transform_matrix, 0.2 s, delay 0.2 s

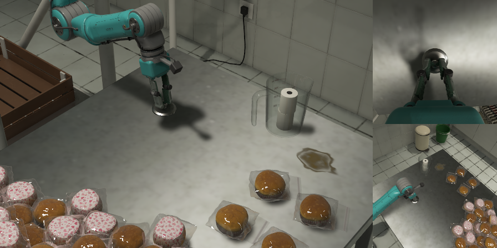R 905 -65 76, 25 -3 -97, -10 -100 0, 19. Camera 1850 -1048 1093, -51 59 -63, 75 66 0
matrix: 0.963 -0.096 0.251 0.905 -0.092 -0.995 -0.026 -0.065 0.253 0.002 -0.968 0.076; gripper: 0.019

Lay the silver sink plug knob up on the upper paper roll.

matrix: 0.973 -0.038 0.226 0.972 -0.037 -0.999 -0.005 -0.029 0.226 -0.003 -0.974 0.130; gripper: 0.009
